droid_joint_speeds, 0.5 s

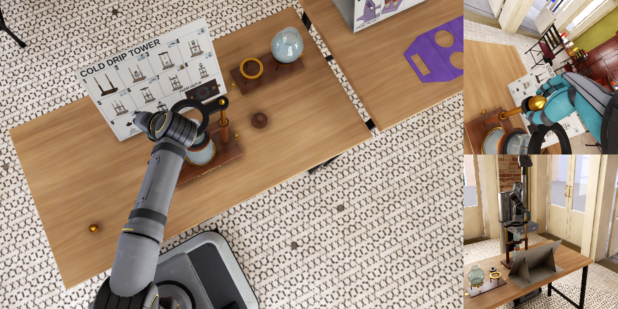R joints 21 10 -19 95 39 63 -77, 455 -185 377, -1 -2 -100, 92 39 -1, 35, tips 12 15 104, 18 63 105, 3 63 105. Torso joints 572. Base. Camera 134 -228 1210, 21 -12 -97, -48 -88 0

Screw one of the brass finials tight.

[0.22, 0.58, 0.17, -0.81, -0.03, 0.96, -0.91, 0.56, 0.000, 0.000, 0.000, 0.000, 0.000, 0.000, 0.000, 0.000, 0.000, 0.000, 0.000, 0.000, 0.000]
